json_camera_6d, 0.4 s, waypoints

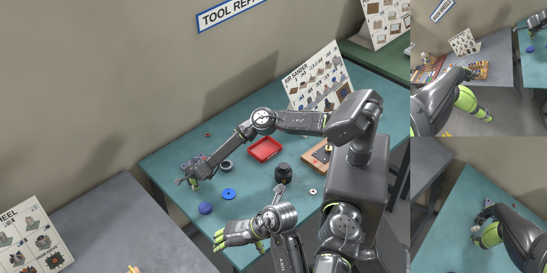R -48 209 1793, 10 71 69, -44 -60 67, 31, tips 15 24 124, 24 70 126, 6 70 125, -10 40 66, -21 39 60. L 98 299 1150, 10 72 69, 94 16 -30, 96, tips 15 12 123, 21 -106 124, 4 -106 125, -13 -107 122, -28 -104 102. Base. Camera 2266, -10 -72 -69
{"right": {"position": [-0.048, 0.209, 1.793], "rotation": [-0.894, 0.369, -0.255, -0.438, -0.595, 0.674], "gripper": 0.031, "thumb": [0.015, 0.024, 0.124], "index": [0.024, 0.070, 0.126], "middle": [0.006, 0.070, 0.125], "ring": [-0.010, 0.040, 0.066], "little": [-0.021, 0.039, 0.060]}, "left": {"position": [0.098, 0.299, 1.150], "rotation": [0.326, -0.680, 0.657, 0.940, 0.161, -0.300], "gripper": 0.096, "thumb": [0.015, 0.012, 0.123], "index": [0.021, -0.106, 0.124], "middle": [0.004, -0.106, 0.125], "ring": [-0.013, -0.107, 0.122], "little": [-0.028, -0.104, 0.102]}, "base": [0.000, 0.000, 0.000]}

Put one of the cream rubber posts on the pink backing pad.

{"right": {"position": [-0.047, 0.209, 1.793], "rotation": [-0.894, 0.367, -0.257, -0.439, -0.602, 0.667], "gripper": 0.022, "thumb": [0.015, 0.028, 0.124], "index": [0.024, 0.064, 0.126], "middle": [0.006, 0.065, 0.125], "ring": [-0.010, 0.040, 0.065], "little": [-0.021, 0.040, 0.060]}, "left": {"position": [0.098, 0.298, 1.151], "rotation": [0.326, -0.679, 0.658, 0.940, 0.161, -0.300], "gripper": 0.096, "thumb": [0.015, 0.012, 0.123], "index": [0.021, -0.106, 0.124], "middle": [0.004, -0.106, 0.125], "ring": [-0.013, -0.107, 0.122], "little": [-0.028, -0.104, 0.102]}, "base": [0.000, 0.000, 0.000]}
